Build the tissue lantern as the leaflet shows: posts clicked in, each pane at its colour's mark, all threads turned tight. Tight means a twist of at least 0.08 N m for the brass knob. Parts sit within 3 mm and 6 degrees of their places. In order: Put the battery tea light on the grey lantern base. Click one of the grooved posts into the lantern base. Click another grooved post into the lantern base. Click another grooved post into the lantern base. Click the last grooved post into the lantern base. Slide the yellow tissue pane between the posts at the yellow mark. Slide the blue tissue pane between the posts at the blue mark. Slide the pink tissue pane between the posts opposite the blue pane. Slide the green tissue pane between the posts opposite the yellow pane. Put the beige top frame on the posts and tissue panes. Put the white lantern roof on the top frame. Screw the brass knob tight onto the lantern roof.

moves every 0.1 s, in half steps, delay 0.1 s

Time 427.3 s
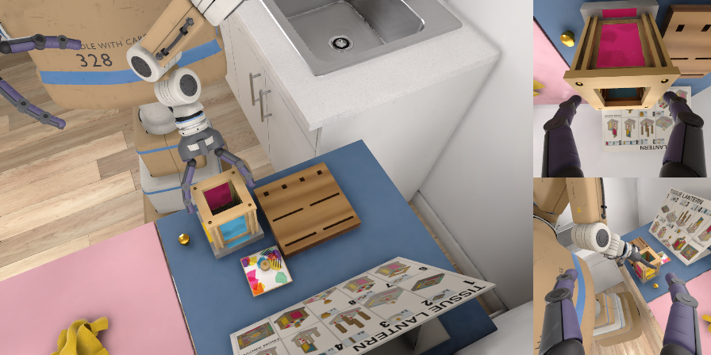C559 R411612363582556511497523403126t500426646i500574647e310603350 L468678345527579445590500544123t500570646i500431647e479580379

L506458498499506498500t500488500i500512500
L510464493497514499500t500489500i500511500
L516478487498524501500t500492500i500511500
L521494481498530501500t500495500i500511500
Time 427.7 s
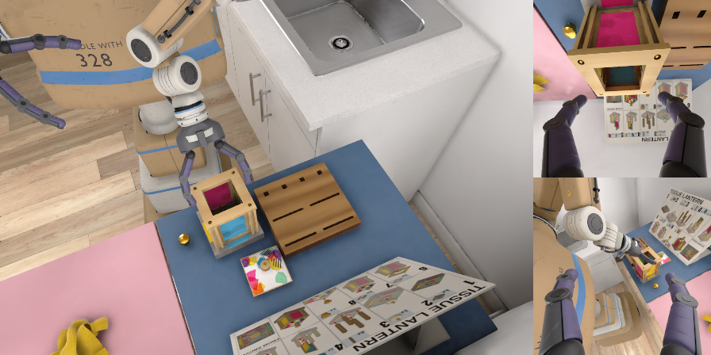C559 R411612363582556511497523403126t500426646i500574647e310603350 L469670344524578443592500539103t500560646i500441647e484574383

L525500476498534501500t500496500i500511500e588510510
L525500476498536501500t500495500i500511500e598518515
L524500478498536501500t500493500i500511500
L524500478497536499500t500492500i500512500
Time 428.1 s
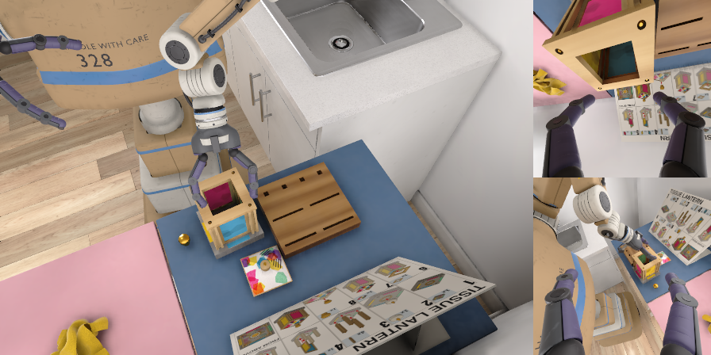C559 R412612363582556511497523403126t500426646i500574647e310603350 L473670339509578438599501516085t500554646i500453647e503576385

L525500479497536499500t500492500i500512500
L525500476498536501500t500492500i500512500
L525500476498536501500t500492500i500512500
L524498475496538500500t500493500i500505500
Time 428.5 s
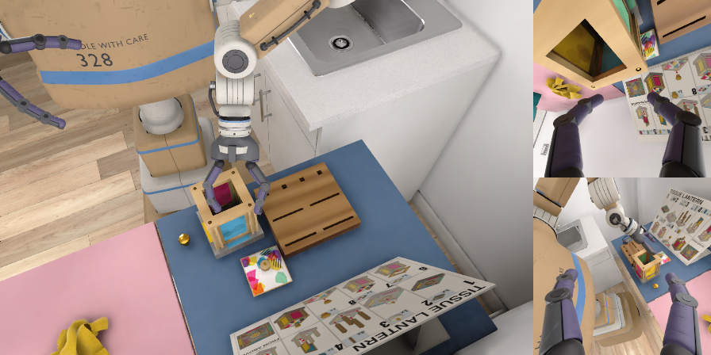C559 R412612363582556511497523403126t500426646i500574647e309603350 L478670333492577437599501490062t500544646i500466647e525584392

L524498475496538500500t500489500i500505500
L524498475497538499500t500488500
L523500476497538499500t500498499i500503499e536542527
L523500476497536499500t500496499i500510498
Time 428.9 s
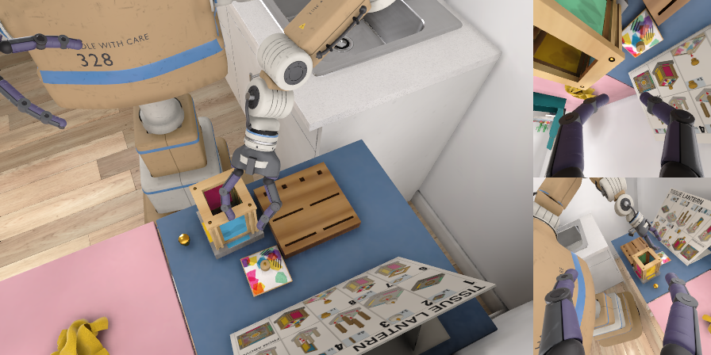C559 R412612363582556511497523403126t500426646i500574647e309603350 L483671327475576440593501463043t500532646i500473647e539593402

L523498473498536501500t500496500i500501500
L521500474497536502500t500491499i500509498
L521514477496534500500t500485496i500516494
L519530481497532499500t500499500i500496500
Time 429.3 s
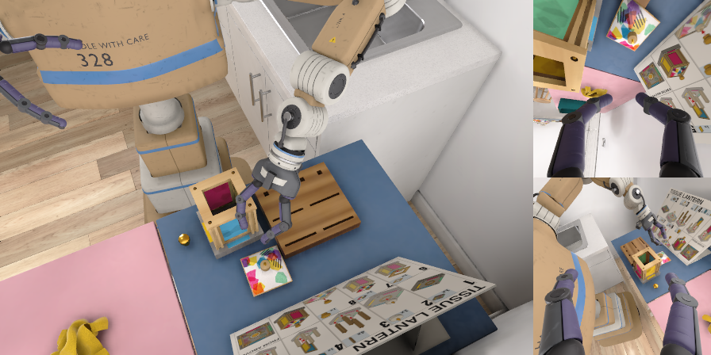C559 R412612363582556511497523403126t500426646i500574647e309603350 L487671321459575448579501439032t500527646i500478646e542599404

L514552484497524499500i500491502
L508572490497514499500
L502580496500506500500
L500576500500502500500
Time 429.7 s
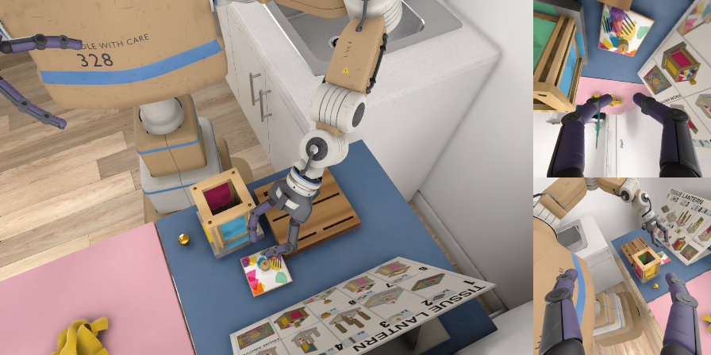C559 R412612363582556511497523403126t500426646i500574647e309603350 L490682318450574455567500426032t500525646i500477646e541606399

L499560503
L498542504
L498524504
L499510503
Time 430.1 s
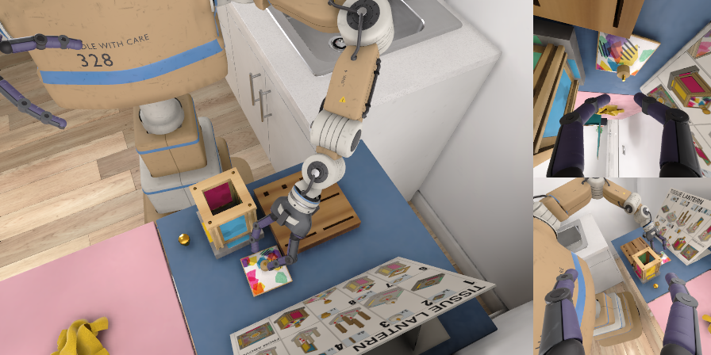C559 R412612363582556511497523403126t500426646i500574647e310603350 L490696317449574456566500425034t500526646i500475646e539615396

L501502502
hold
L498498501
hold
hold
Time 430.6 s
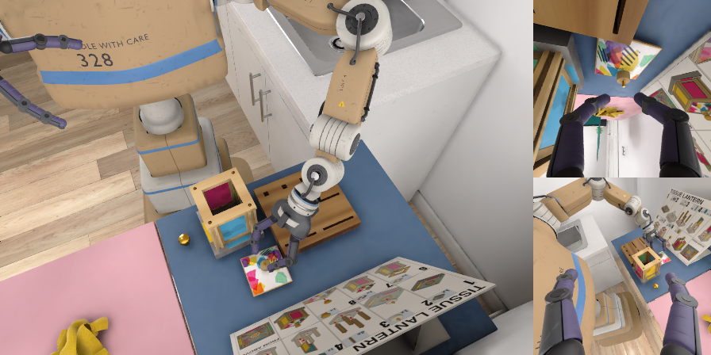C559 R412612363582556511497523403126t500426646i500574647e309603350 L490698317450574455566500425034t500526646i500475646e539616396

hold
hold
hold
L497496502
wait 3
L503510501
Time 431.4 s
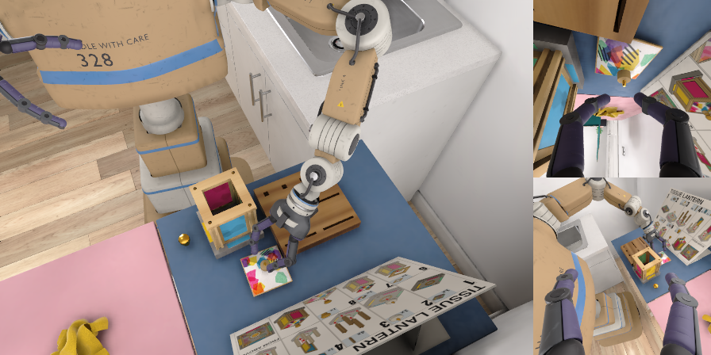C559 R412612363582556511497523403126t500426646i500574647e309603350 L490698317450574455566500425034t500526646i500475646e539616396

L504522500
L503528501502500499500
L501526502
L499520503500500500500
